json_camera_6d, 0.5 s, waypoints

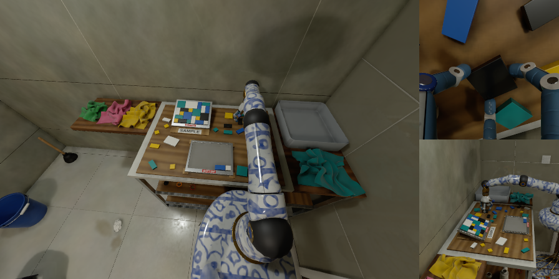R 225 -128 945, 0 60 80, -41 -73 55, 59, tips 0 -36 147, 33 19 147, -33 21 147. Base. Head 6 53. Camera 703, 0 -60 -80
{"arm": {"position": [0.225, -0.128, 0.945], "rotation": [-0.910, 0.334, -0.246, -0.415, -0.729, 0.545], "gripper": 0.059, "thumb": [0.000, -0.036, 0.147], "index": [0.033, 0.019, 0.147], "middle": [-0.033, 0.021, 0.147]}, "base": [0.000, 0.000, 0.000], "head": [0.105, 0.922]}

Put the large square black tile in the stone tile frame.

{"arm": {"position": [0.219, -0.136, 0.911], "rotation": [-0.910, 0.342, -0.235, -0.414, -0.720, 0.557], "gripper": 0.044, "thumb": [0.000, -0.029, 0.145], "index": [0.025, 0.014, 0.145], "middle": [-0.024, 0.014, 0.144]}, "base": [0.000, 0.000, 0.000], "head": [0.105, 0.922]}
